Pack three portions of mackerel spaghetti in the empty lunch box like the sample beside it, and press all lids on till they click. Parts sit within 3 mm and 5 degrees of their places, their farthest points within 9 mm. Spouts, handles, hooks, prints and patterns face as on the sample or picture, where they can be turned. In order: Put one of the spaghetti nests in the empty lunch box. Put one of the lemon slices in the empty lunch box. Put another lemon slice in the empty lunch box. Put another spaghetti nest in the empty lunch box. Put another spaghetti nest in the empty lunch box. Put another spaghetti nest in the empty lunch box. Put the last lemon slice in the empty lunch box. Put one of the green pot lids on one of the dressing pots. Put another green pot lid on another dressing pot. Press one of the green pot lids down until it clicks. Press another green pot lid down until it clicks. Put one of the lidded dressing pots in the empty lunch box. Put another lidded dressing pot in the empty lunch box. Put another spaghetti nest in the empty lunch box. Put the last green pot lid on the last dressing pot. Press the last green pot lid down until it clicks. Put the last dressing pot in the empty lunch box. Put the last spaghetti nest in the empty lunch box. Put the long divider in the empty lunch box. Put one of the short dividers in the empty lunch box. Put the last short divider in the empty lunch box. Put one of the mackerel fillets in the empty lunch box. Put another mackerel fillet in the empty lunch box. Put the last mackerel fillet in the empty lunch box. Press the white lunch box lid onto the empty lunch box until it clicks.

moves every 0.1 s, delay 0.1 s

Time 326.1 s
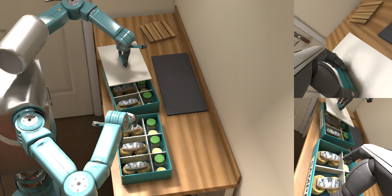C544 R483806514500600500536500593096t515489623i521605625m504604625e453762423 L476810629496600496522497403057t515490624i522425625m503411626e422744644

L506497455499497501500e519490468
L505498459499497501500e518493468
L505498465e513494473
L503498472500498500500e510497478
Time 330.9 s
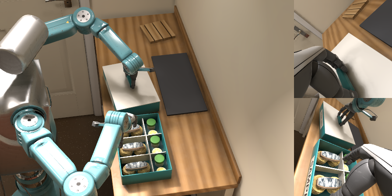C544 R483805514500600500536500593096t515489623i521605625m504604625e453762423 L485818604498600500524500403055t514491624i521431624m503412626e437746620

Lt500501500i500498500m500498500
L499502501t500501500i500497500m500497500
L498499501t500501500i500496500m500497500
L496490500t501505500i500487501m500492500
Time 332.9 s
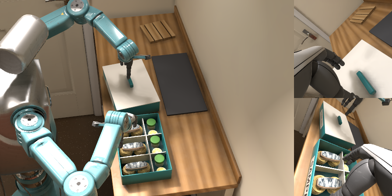C544 R483806514500600500536500593096t515489623i521605625m504604625e453762423 L479800603497600500524500403078t515500624i521407626m504406625e432735622

hold
hold
hold
hold
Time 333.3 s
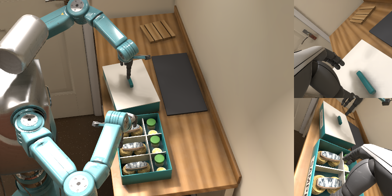C544 R483806514500600500536500593096t515489623i521605625m504604625e453762423 L479800603497600500524500403078t515500624i521407626m504406625e433735622

hold
hold
hold
hold
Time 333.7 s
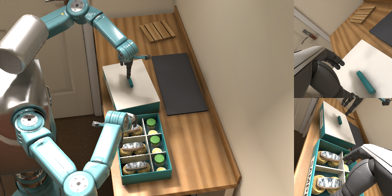C544 R483806514500600500536500593096t515489623i521605625m504604625e453762423 L479800603497600500524500403078t515500624i521407626m504406625e433735622

done
